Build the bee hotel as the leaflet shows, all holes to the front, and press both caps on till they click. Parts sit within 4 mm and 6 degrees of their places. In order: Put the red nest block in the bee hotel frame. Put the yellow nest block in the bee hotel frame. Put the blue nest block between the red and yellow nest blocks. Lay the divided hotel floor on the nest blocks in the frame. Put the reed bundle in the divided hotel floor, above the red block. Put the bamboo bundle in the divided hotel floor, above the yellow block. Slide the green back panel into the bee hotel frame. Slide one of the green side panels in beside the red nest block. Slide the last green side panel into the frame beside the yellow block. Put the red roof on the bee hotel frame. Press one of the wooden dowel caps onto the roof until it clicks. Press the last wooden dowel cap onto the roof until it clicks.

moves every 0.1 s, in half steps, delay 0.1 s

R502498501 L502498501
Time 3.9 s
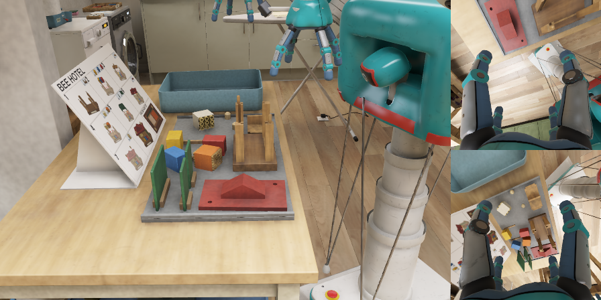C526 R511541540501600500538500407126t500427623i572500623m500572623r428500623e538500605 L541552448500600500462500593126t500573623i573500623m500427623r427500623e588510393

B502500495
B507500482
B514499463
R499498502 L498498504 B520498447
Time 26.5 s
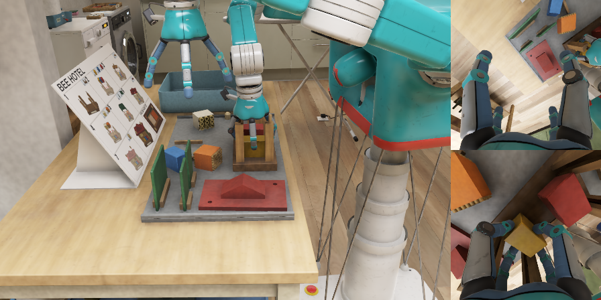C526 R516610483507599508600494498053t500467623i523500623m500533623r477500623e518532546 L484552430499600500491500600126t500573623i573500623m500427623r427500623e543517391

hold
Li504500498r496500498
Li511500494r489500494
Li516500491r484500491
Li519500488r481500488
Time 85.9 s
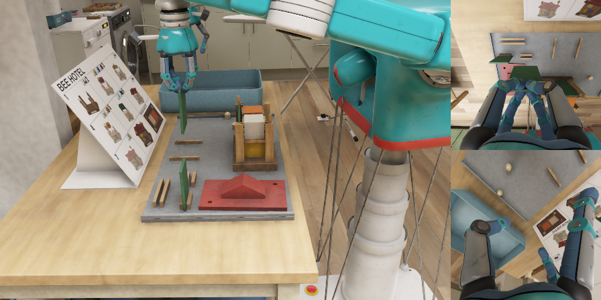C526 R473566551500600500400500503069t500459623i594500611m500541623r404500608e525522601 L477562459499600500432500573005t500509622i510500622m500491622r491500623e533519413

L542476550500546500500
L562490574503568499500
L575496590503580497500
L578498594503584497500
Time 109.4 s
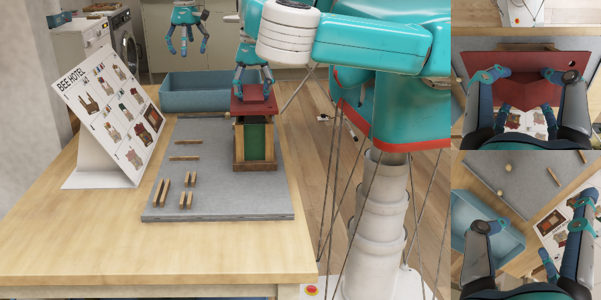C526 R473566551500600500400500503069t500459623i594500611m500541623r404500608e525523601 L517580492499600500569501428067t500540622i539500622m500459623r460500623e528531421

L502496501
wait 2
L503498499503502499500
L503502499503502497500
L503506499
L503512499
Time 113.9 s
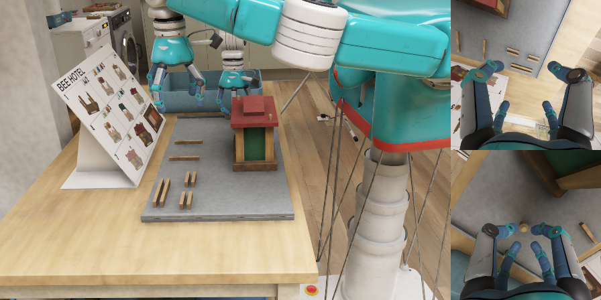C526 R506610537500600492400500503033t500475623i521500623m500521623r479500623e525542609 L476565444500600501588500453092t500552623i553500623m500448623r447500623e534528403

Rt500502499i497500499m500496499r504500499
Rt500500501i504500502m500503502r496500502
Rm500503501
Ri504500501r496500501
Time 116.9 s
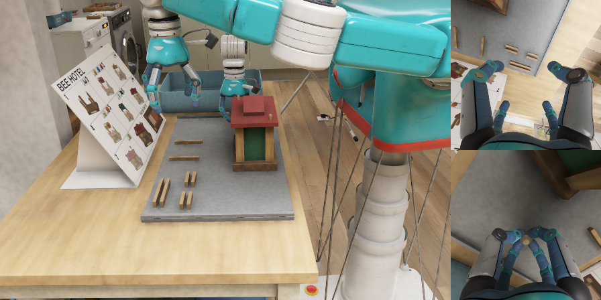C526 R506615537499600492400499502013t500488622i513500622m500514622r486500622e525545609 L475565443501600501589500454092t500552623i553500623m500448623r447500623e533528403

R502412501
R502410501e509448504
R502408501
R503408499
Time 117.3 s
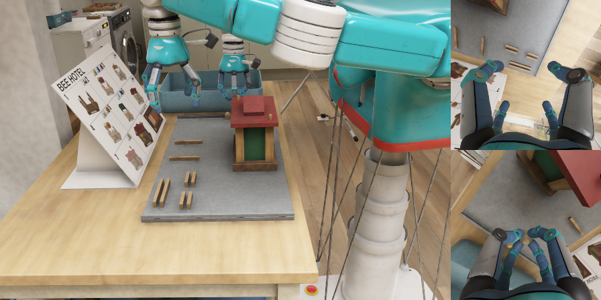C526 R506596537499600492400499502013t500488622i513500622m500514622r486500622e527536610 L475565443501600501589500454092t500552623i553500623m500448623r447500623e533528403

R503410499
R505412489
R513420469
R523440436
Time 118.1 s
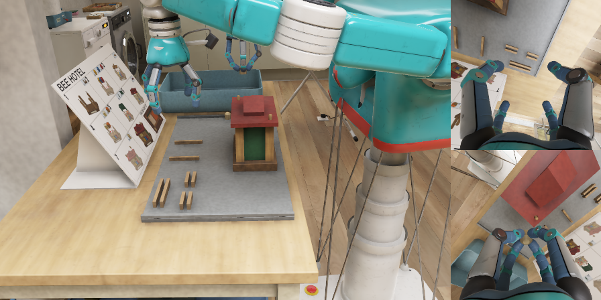C526 R513571515499600492400499502013t500488622i513500622m500514622r486500622e522520593 L475565443501600501589500454092t500552623i553500623m500448623r447500623e533528403

R543498377
R540498378e497488379
R542500379
R536510398
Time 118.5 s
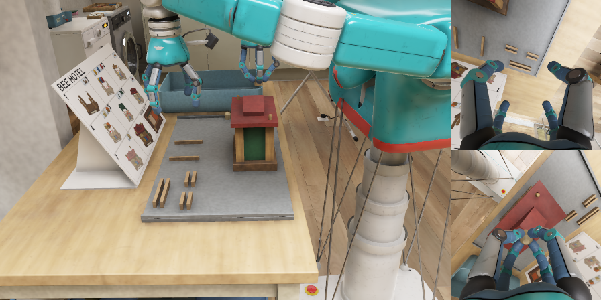C526 R522571488499600492400499502013t500488622i513500622m500514622r486500622e519518567 L475565443501600501589500454092t500552623i553500623m500448623r447500623e533528403

R525526430
R514538462
R506544485
R502538496498500499500
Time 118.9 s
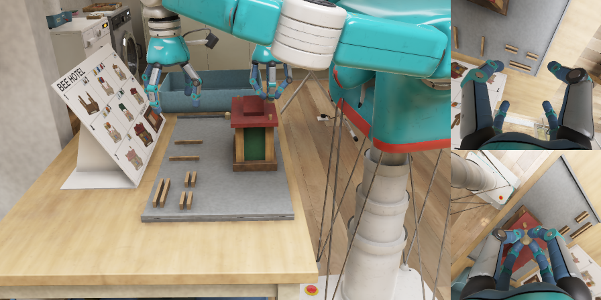C526 R526578474499600492400499502013t500488622i513500622m500514622r486500622e520520551 L475565443501600501589500454092t500552623i553500623m500448623r447500623e533528403

R501524503
R501510503
R502500501
hold
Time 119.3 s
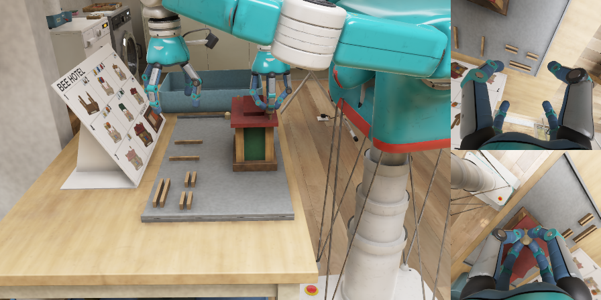C526 R526583474499600491400500502013t500488622i513500622m500514622r486500622e519524550 L475565443501600501589500454092t500552623i553500623m500448623r447500623e533528403

hold
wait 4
R502500501504500502500
R504504502508500501500
R504506500508500501500
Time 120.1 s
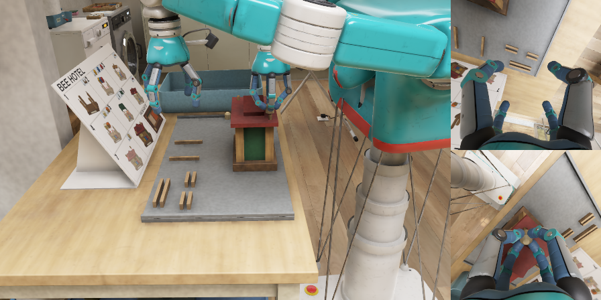C526 R526583475499600493400499502013t500488622i513500622m500514622r486500622e519524550 L475565443501600501589500454092t500552623i553500623m500448623r447500623e533528403

R503506499506500500500
R502508501
R502510501
R502510501
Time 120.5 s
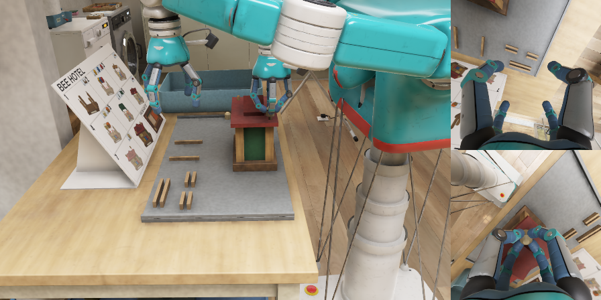C526 R526585475499600497400499502013t500488622i513500622m500514622r486500622e520524547 L475565443501600501589500454092t500552623i553500623m500448623r447500623e533528403

R502508501
hold
hold
hold
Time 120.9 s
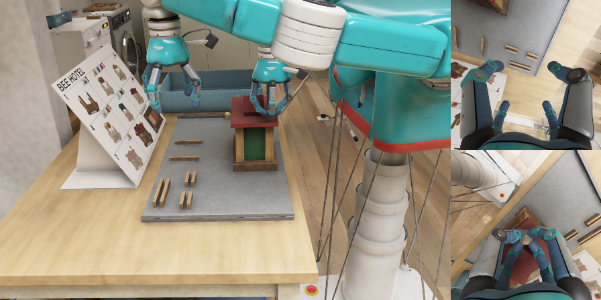C526 R526587475499600497400499502013t500488622i513500622m500514622r486500622e519525547 L475565443501600501589500454092t500552623i553500623m500448623r447500623e533528403

R502502501
R502508501
R502516501
R502522501
R502522501i466501473
Rt500525482i466500472
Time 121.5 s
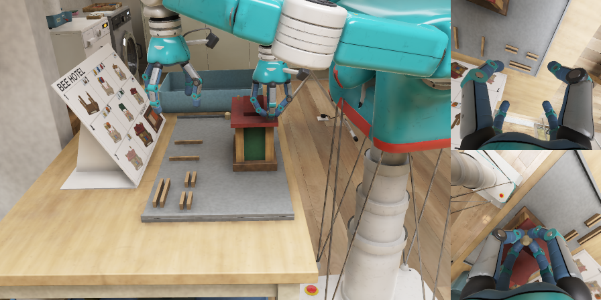C526 R526588474498600496400498502013t500488622i513500622m500514622r486500622e519526547 L475565443500600501589500454092t500552623i553500623m500448623r447500623e533528403

hold
R502514501
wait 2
R502508501
R502502501
R502496501
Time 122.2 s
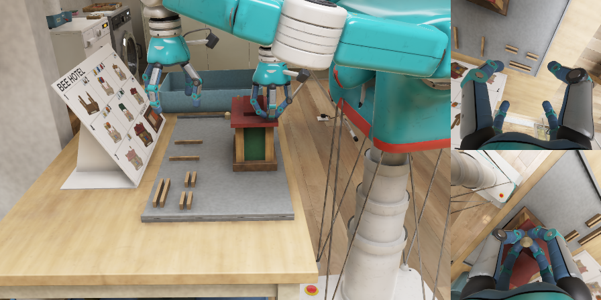C526 R526589474498600497400499502012t500489622i512500621m500514621r487500621e519526547 L475565443500600501589500454092t500552623i553500623m500448623r447500623e533528403

R502492501
hold
R502492501
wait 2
Rt500513492i480500488m500480488r519500488
R503496499t500501500i499500500m500499500r501500500
Rt500499500i501500500m500501500r499500500
R502494501t500498500i502500500m500502500r498500500
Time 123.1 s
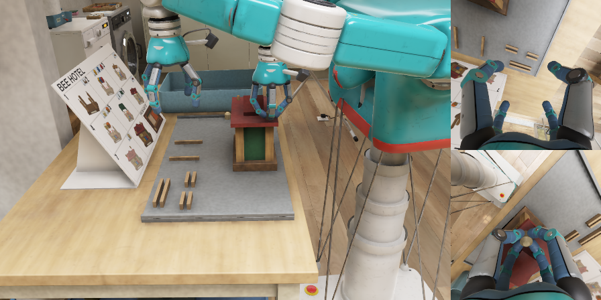C526 R526588474499600497400499502014t500488622i513500622m500515622r486500622e519526547 L475565443501600501589500454092t500552623i553500623m500448623r447500623e533528403

R502482501t500497499i503500499m500503499r497500499
R501462503t500494500i505500500m500505500r495500500
R499442513t500492500i506500500m500506500r494500500
R495434528t500495501i505500501m500504501r496500501
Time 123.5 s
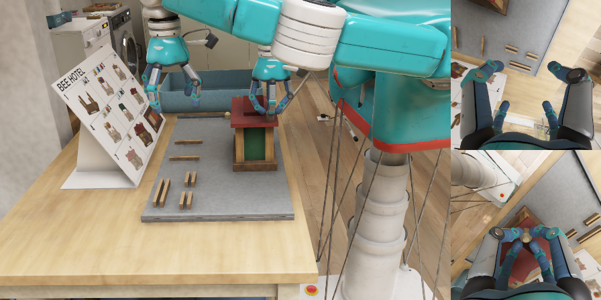C526 R526584475499600497400499502022t500483622i517500622m500518622r482500622e520524548 L475565443501600501589500454092t500552623i553500623m500448623r447500623e533528403

R482452564e497468564
R470476596r499500501e490484596
R466494618503502499500
R462498625t500499500i501500500
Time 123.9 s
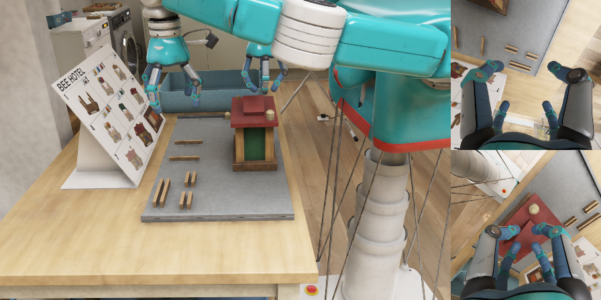C526 R522575487499600497400499502031t500478623i521500623m500522623r478500623e519518561 L475565443501600501589500454092t500552623i553500623m500448623r447500623e533528403

R462498627
R462498625502500501500
R462498625e529508612
R461496624503500499500e538504605
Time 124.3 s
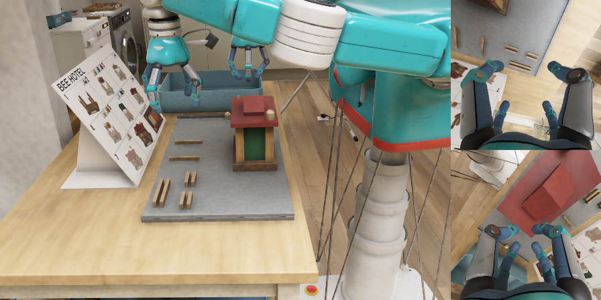C526 R514575514499600498400499503032t500478623i522500623m500522623r478500623e520521587 L475565443501600501589500454092t500552623i553500623m500448623r447500623e533528403

R463496623503500499500
R462498625503500499500
R463502619
R468510608504500502500
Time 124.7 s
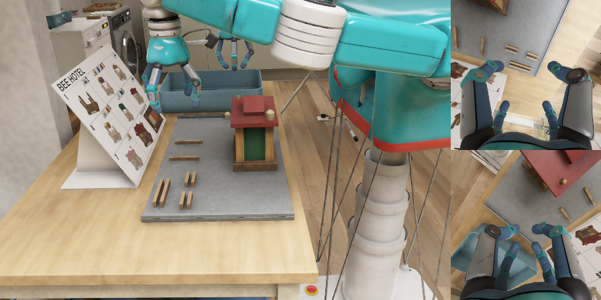C526 R506575541500600499400500503032t500477623i522500623m500522623r478500623e530522610 L475565443501600501589500454092t500552623i553500623m500448623r447500623e533528403

R477538575
R487568542e513526525
R495594517e498536510
R500604504500500500500e490540502
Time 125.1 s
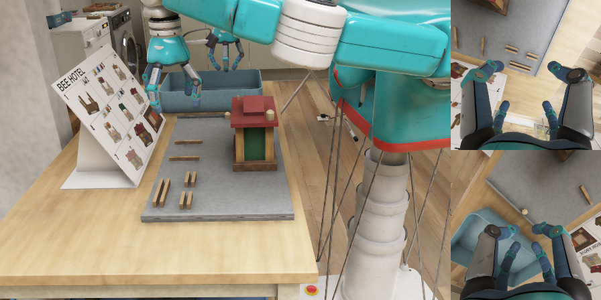C526 R500584558499600500400499503032t500477623i522500623m500522623r478500623e537527620 L475565443500600501589500454092t500552623i553500623m500448623r447500623e533528403

R503606499
R501598498
R501574498
R503546499
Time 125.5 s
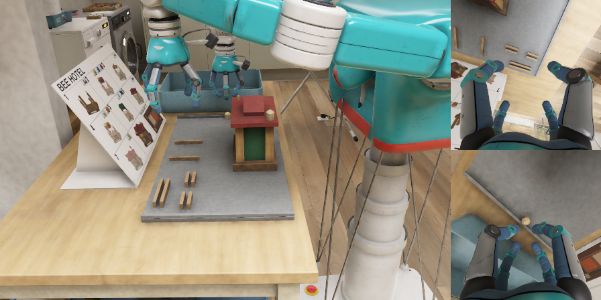C526 R500606559500600500400500503032t500477623i522500623m500522623r478500623e534537620 L475565443500600501589500454092t500552623i553500623m500448623r447500623e533528403

R503518499
hold
hold
hold
hold
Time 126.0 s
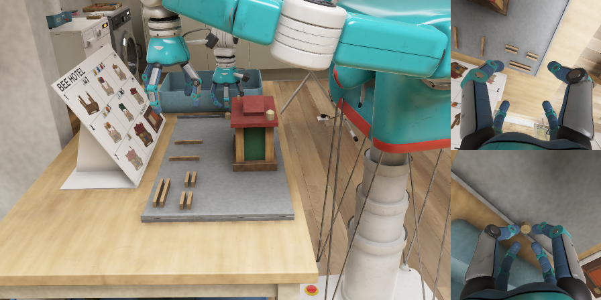C526 R500613559500600500400500503032t500477623i522500623m500522623r478500623e533540620 L475565443501600501589500454092t500552623i553500623m500448623r447500623e533528403

R502512501
R502528501499500497500
R502532501
R502526501
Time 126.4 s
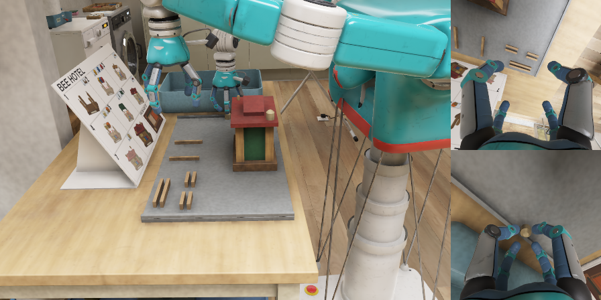C526 R500617559501600500400501503032t500477623i522500623m500522623r478500623e533542620 L475565443501600501589500454092t500552623i553500623m500448623r447500623e533528403

R503514499
hold
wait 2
Rt500505500i495500500m500495500r505500500
hold
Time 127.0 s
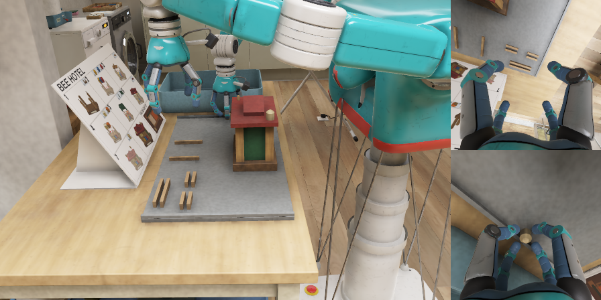C526 R500620559501600500400501503032t500477623i522500623m500522623r478500623e532544619 L475565443501600501589500454092t500552623i553500623m500448623r447500623e533528403

Rt500505500r505500500
Rt500505500i495500500m500495500r506500500
Rt500505500i495500500m500495500r506500500
Rt500505500i495500500m500495500r506500500
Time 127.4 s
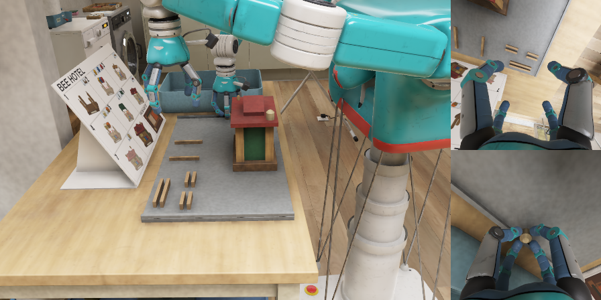C526 R500620559501600500400501503021t500483623i517500623m500517623r483500623e532544619 L475565443501600501589500454092t500552623i553500623m500448623r447500623e533528403

Rt500501499i498500499m500498499r503500498
Rt500511494i483500491m500484491r517500490
Rt500521486i470500478m500470478r530500477
Rt500526481i464500469m500464470r536500469
